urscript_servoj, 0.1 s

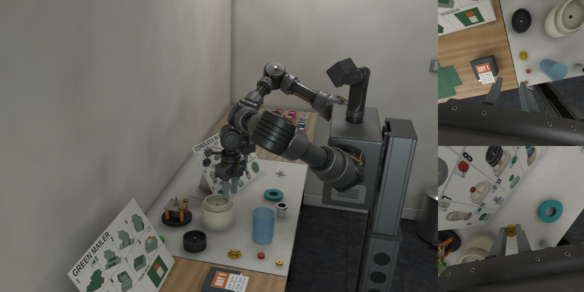R joints 113 22 -122 108 -62 14 50, 506 -180 176, 0 0 -100, -83 -56 0, 20. L joints 138 42 -124 121 -74 30 -43, 441 311 326, 0 0 -100, -44 -90 0, 35. Torso joints 745. Base. Camera 136 1563 1092, 24 -88 -42, -96 -27 0
servoj([1.9799, 0.3774, -2.1338, 1.8842, -1.0746, 0.2411, 0.8649]) # right
rq_move(208) # right
servoj([2.4151, 0.7325, -2.1555, 2.1098, -1.2900, 0.5252, -0.7554]) # left
rq_move(173) # left
set_torso([0.745])
set_base([0.000, 0.000, 0.0000])

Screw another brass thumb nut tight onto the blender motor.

servoj([1.9794, 0.3769, -2.1332, 1.8849, -1.0743, 0.2409, 0.8662]) # right
rq_move(255) # right
set_base([0.000, 0.000, 0.0014])
